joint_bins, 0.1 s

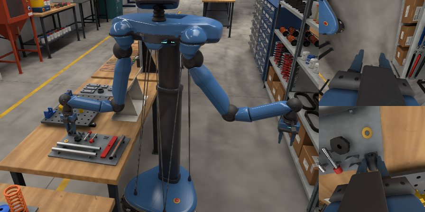R joints 54 4 105 0 -110 -66, 301 -520 47, 0 0 -100, 21 -98 0, 31. L joints 95 32 83 0 -114 85, 37 745 147, 0 1 -100, 0 100 1, 47. Torso joints 694. Base. Camera 1394 636 1028, -79 -37 -48, -42 91 -2

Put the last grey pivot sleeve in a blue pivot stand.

129 130 132 128 122 127 58 128 128 128 128 128 128 128 128 128 128 128
